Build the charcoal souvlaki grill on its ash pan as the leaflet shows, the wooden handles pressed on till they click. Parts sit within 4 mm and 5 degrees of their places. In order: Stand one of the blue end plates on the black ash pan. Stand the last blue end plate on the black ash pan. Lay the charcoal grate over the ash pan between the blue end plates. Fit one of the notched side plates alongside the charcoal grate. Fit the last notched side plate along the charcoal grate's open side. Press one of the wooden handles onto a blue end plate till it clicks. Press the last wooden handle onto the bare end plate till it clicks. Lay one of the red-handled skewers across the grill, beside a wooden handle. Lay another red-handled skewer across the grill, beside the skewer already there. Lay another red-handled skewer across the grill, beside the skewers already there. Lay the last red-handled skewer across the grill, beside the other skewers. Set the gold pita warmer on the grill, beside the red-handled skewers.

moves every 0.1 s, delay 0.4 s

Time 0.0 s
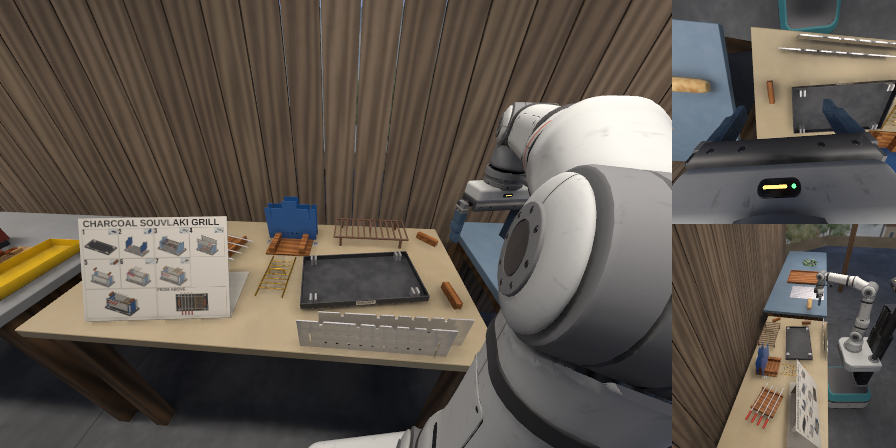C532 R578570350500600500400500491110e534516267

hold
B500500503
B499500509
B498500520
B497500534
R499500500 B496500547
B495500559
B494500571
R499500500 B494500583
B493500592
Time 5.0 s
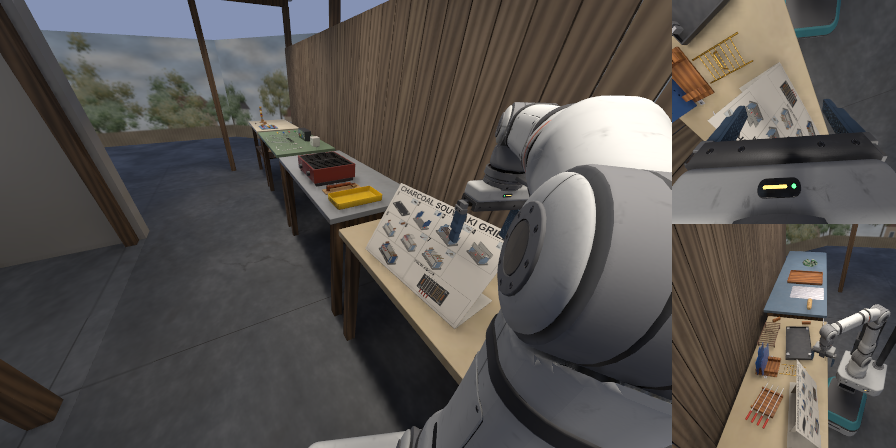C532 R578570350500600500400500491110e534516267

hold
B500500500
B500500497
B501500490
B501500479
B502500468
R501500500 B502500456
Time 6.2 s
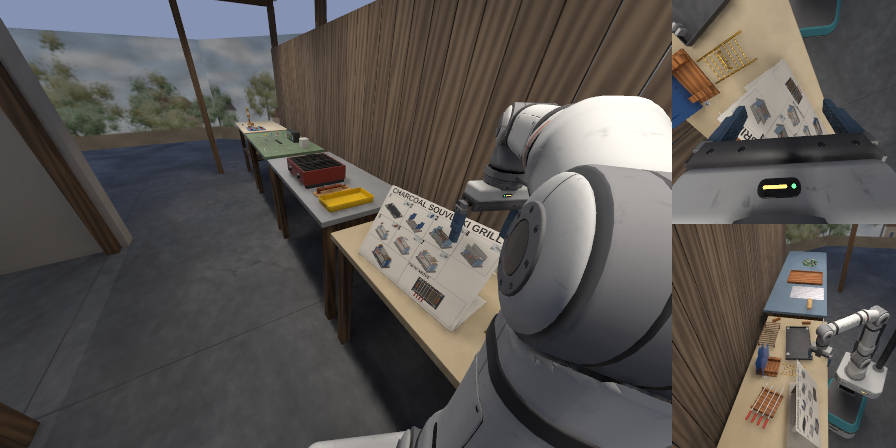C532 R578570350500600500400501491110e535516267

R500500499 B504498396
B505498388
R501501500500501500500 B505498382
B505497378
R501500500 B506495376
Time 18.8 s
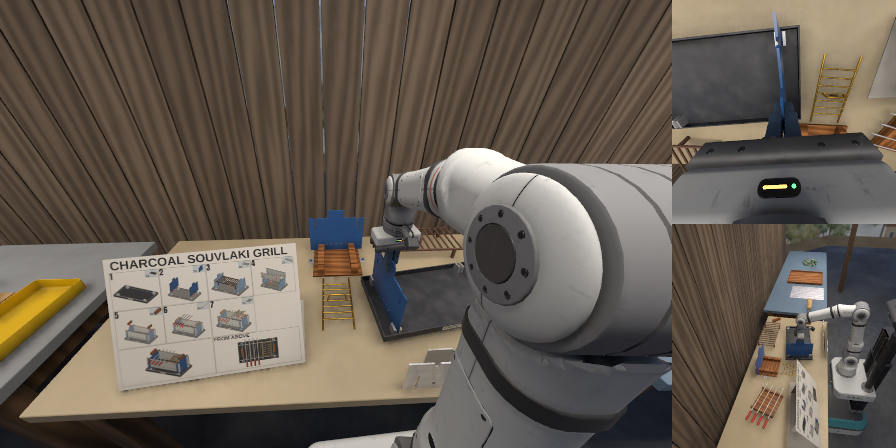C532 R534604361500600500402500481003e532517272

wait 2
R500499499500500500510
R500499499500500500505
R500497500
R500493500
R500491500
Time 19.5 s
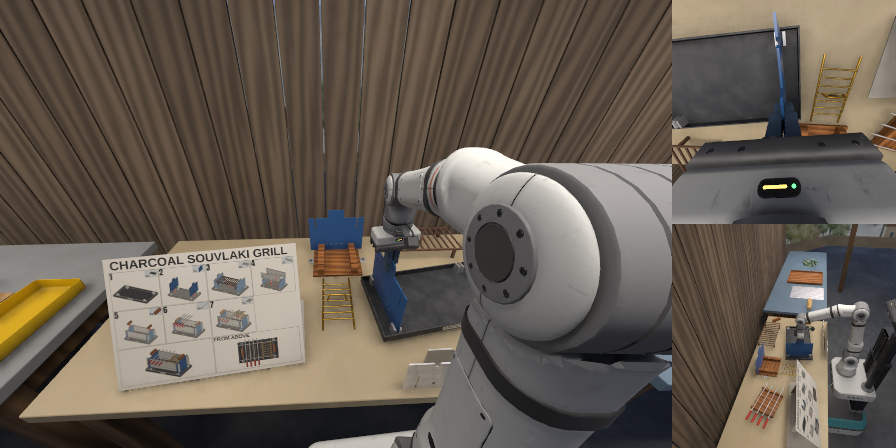C532 R534604361500600500402500481003e532517272

R500489499
R500488500
R500488500
R500488500
R500488500
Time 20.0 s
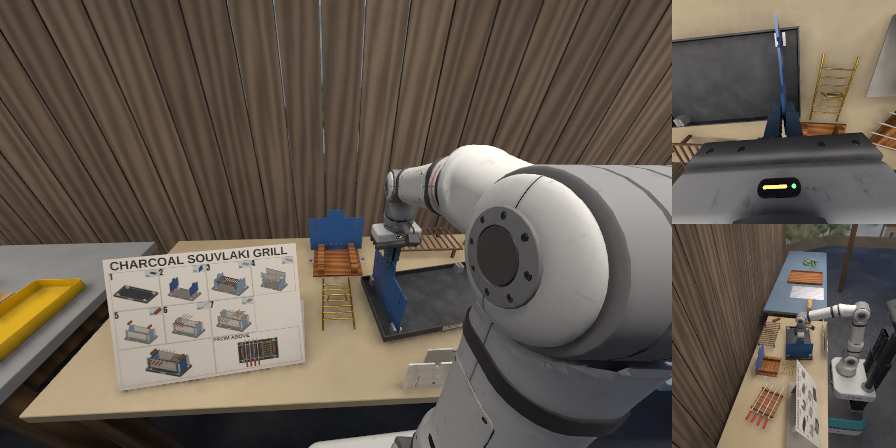C532 R534600361500600500402500481006e532516271

R500486500
R500486500
R500484500
R500481501
R499475503500496500520
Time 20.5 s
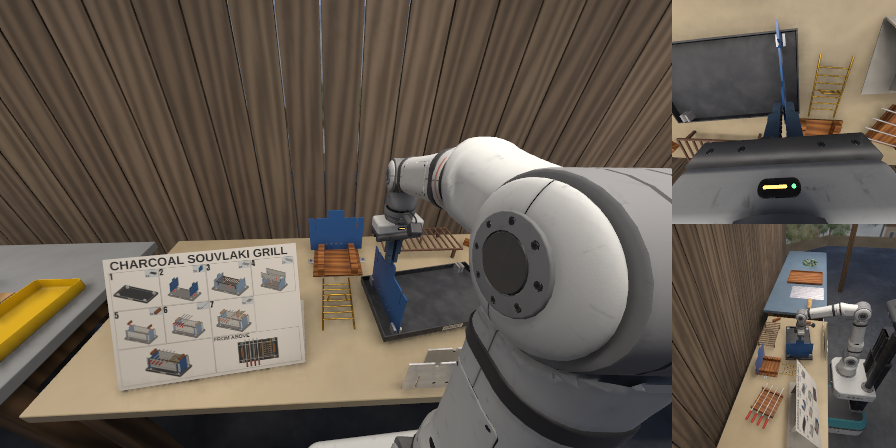C532 R534594361500600500402500481006e532516270

R497469507500491500500
R493468514500483500500
R489472521500475500500
R485477527500470500500
R483481532500469500500
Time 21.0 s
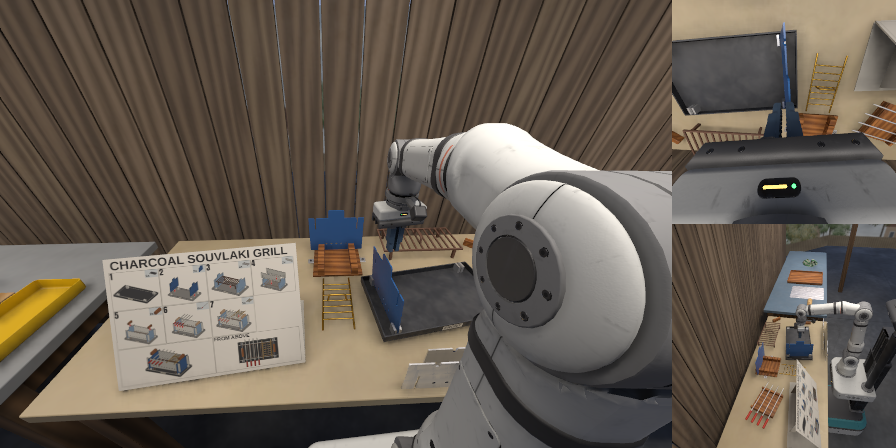C532 R533582363500600500404500474015e532516269

R479485538500469500500
R475490547500470500500
R471498554500472500500
R470507557500474500500
R470515557500476501500
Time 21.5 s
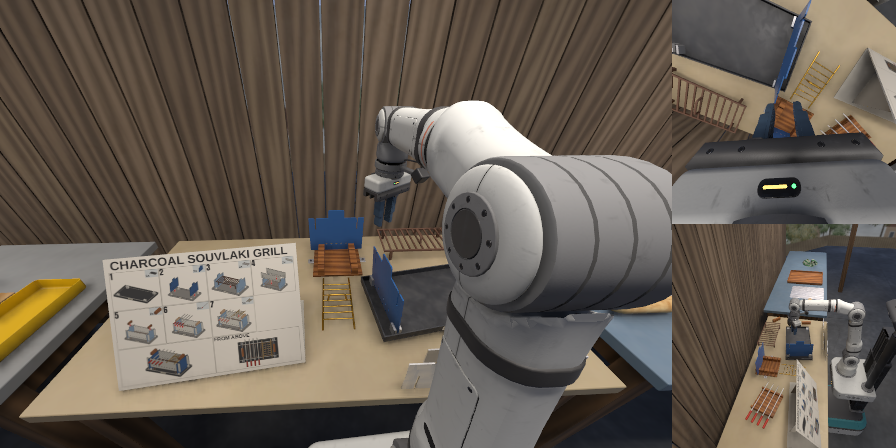C532 R526572376500600500425500433026e531518283

R471520556501477501500
R472525556501477501500
R472527555501477500500
R474528550500478500500
R478526542501481500500
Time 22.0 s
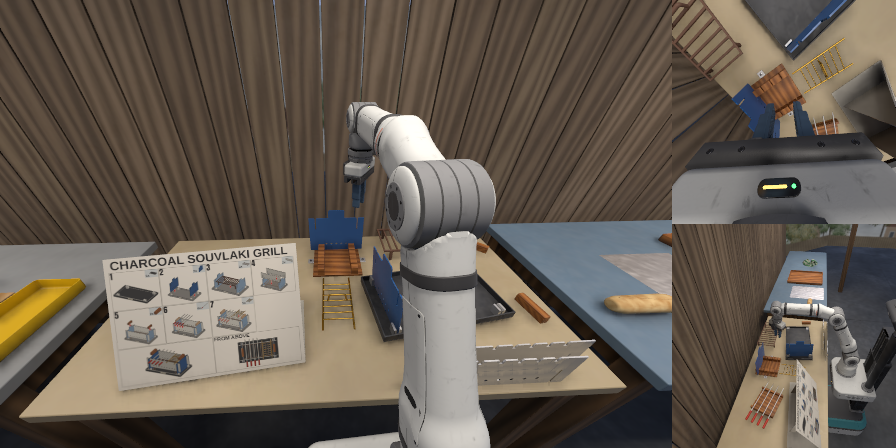C532 R510577406500600500466500406026e525529312

R484521530501485501500
R490515520501489501500
R495510511500493500500
R498507506
R499504502500499500500
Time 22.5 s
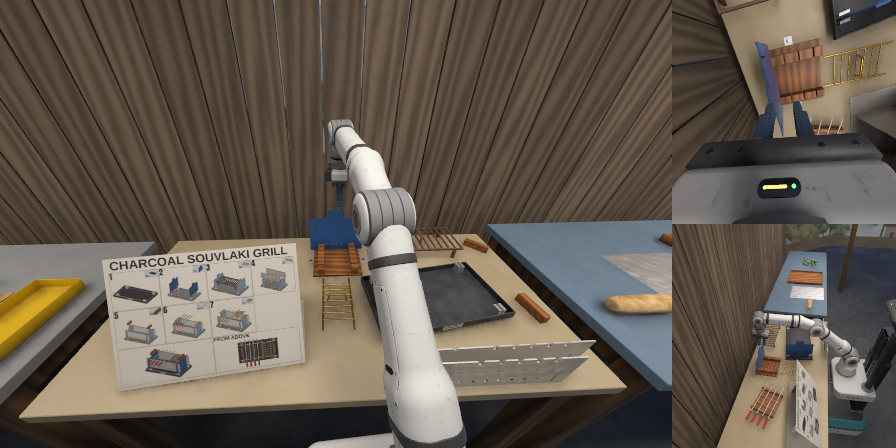C532 R499589426500600500497500400026e517550336

hold
hold
hold
hold
hold
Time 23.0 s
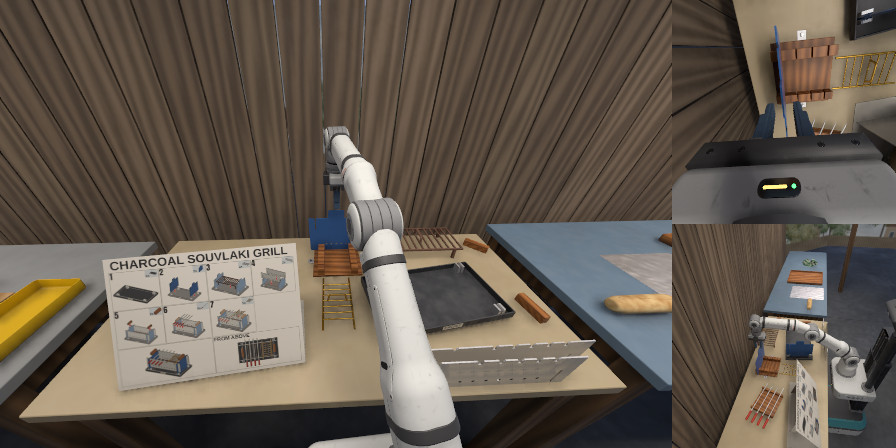C532 R498592429500600500503500400026e516555341

R500509500
R500518501500499500500
R500526501
R501528501
R501523500
R500515499501500500474
R500507499
R500503500
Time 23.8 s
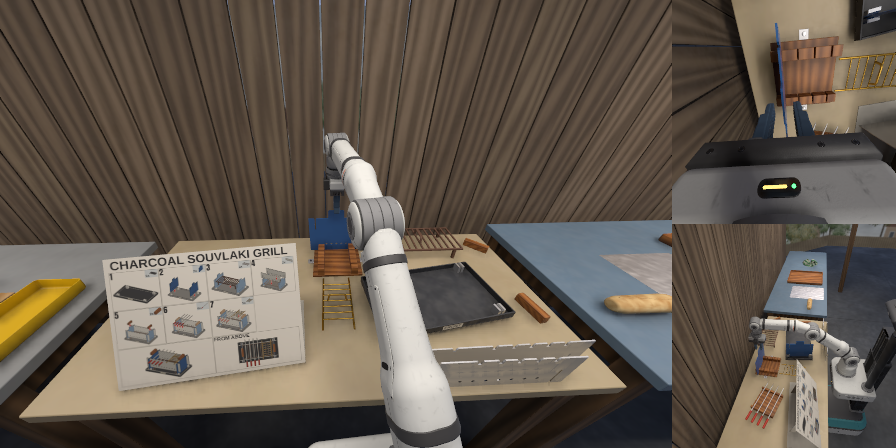C532 R498601430500600500504500400026e516553339

hold
hold
hold
R500500499
hold
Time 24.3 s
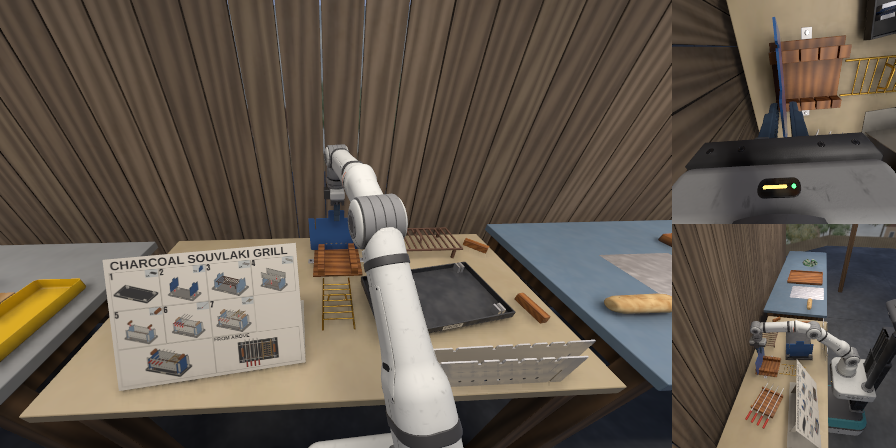C532 R498606430500600500504500400006e516552338

hold
R500500500499500500500
hold
hold
hold
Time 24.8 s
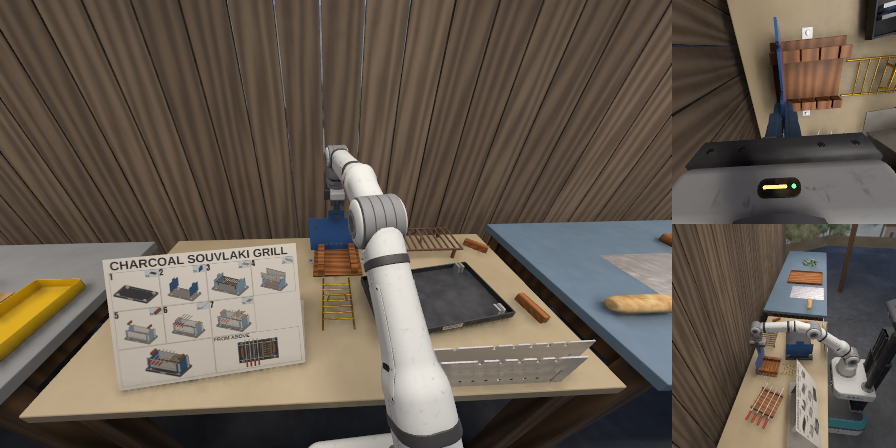C532 R498606430500600501504501400003e517552338

R500492499
R500484499
R500472499
R502465497
R513463492500504500500
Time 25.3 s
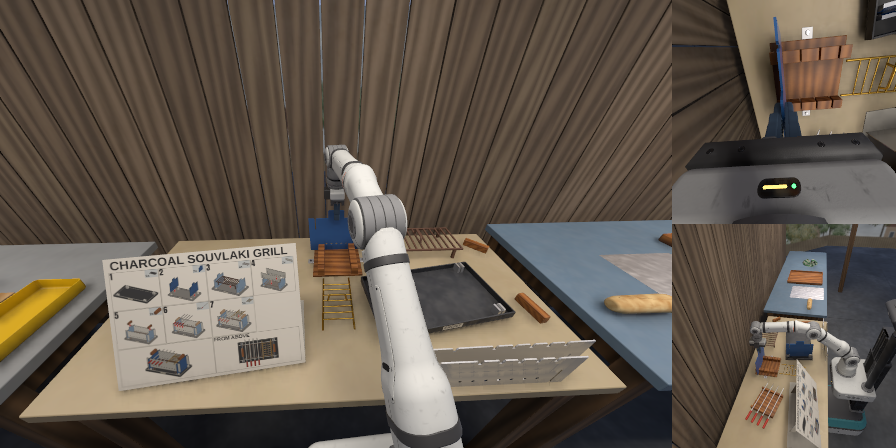C532 R498605430500600500504500400003e516553338

R527466485500509500500
R544467478500515500500
R553472473501518500500
R559479471500520500500
R560484470500520500500
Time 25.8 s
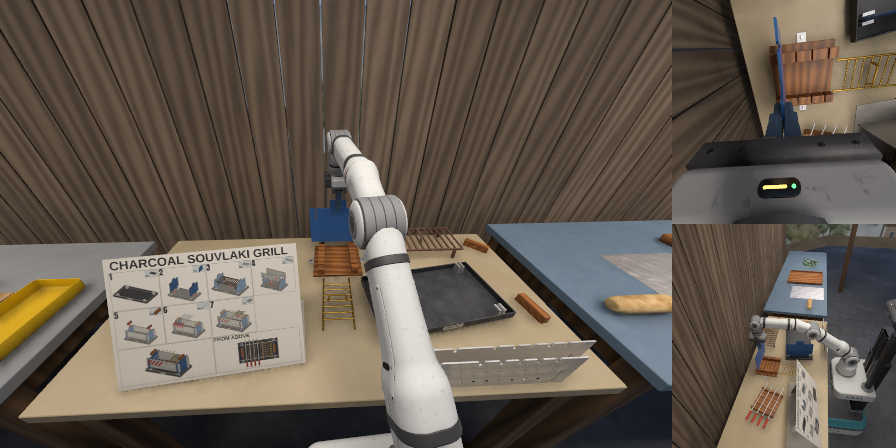C532 R505590426500600500496500400003e519551337

R560486470500521500500
R560487470500521500500
R560488470500521500500
R560490471500521500500
R560493471500521500500
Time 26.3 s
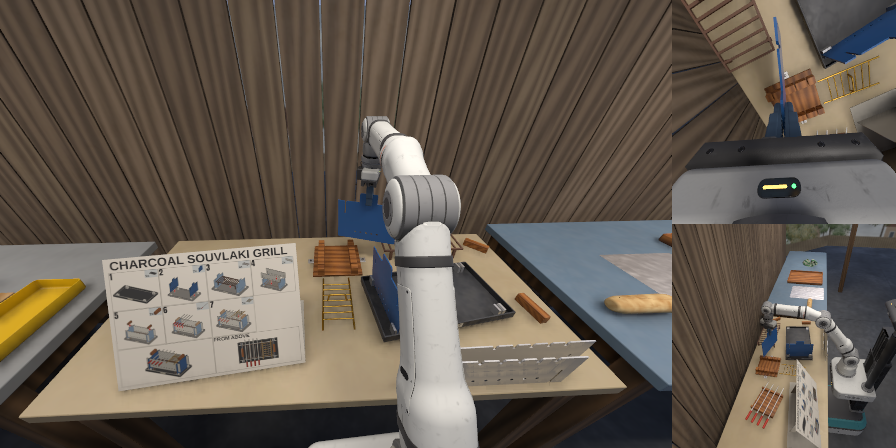C532 R534582412500600500461500408003e532535320

R561495470500521500500
R561499471500522499500
R560502471500522499500
R560505471500522500500
R560506471500522500500
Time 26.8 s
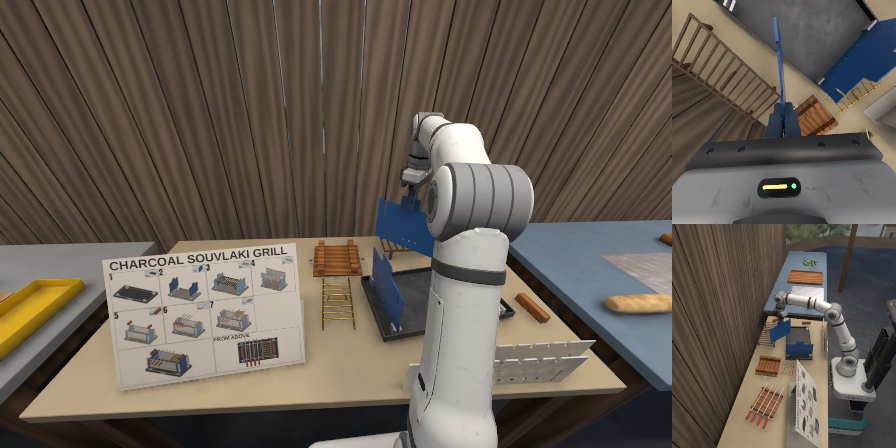C532 R562579399499600500433500425003e542527308

R560508471499522500500
R558510472499521500500
R552514475500519500500
R544516479500516500500
R529515485500511500500
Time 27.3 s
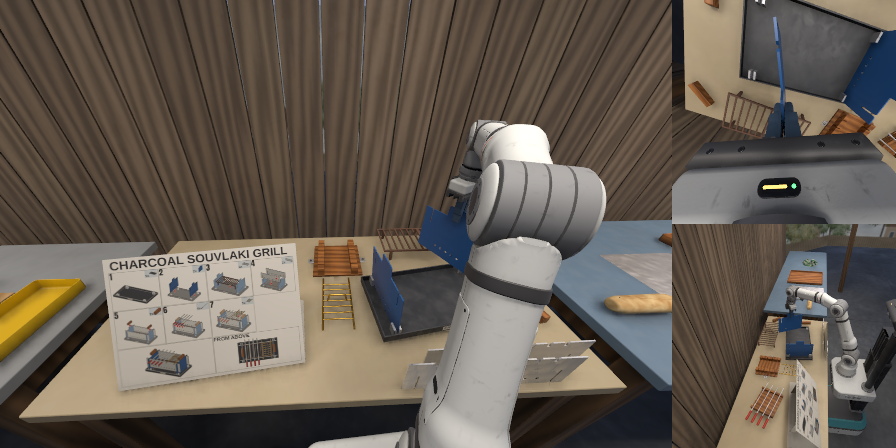C532 R595584383500600500408500460003e551526301

R518513491500507500500
R508510496
R503506498
R501502499500500500500
hold
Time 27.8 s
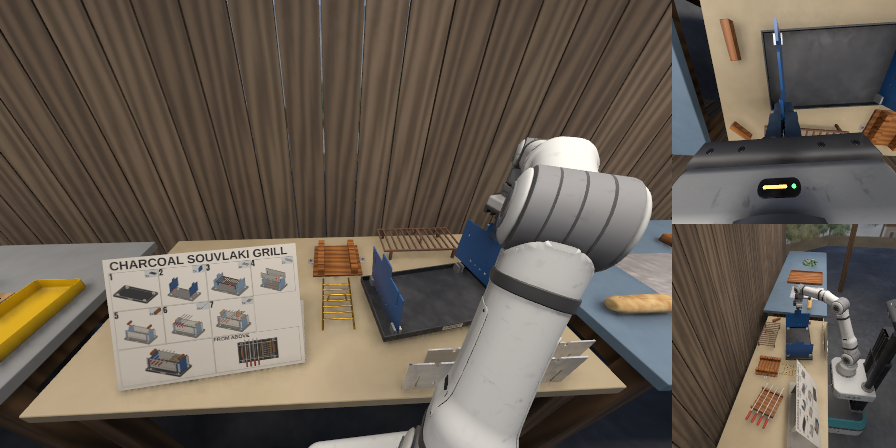C532 R611591375500600500402500480003e558527299

hold
hold
R499497500
hold
hold
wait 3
